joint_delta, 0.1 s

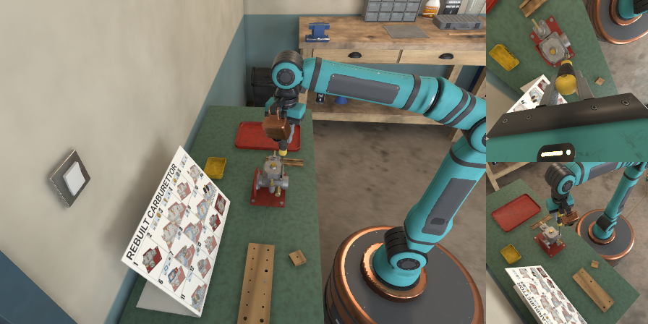R joints -12 -8 90 0 98 -75, 554 104 291, 0 0 -100, -100 6 0, 31. Camera 338 846 871, 33 -67 -66, -91 -41 -4

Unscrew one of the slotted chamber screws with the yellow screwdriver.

R500501499499500835491
